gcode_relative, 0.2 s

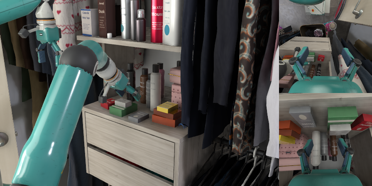R 633 7 83, 69 1 -72, -1 100 0, 76. L 394 176 230, 0 0 -100, 0 100 0, 96. Camera -200 -736 453, 73 61 -31, 64 -77 -1

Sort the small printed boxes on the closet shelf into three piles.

T1 G91 G1 X1.5 Y-42.5 Z7.9 A-0.3 B0.3 C0.0 S75.7
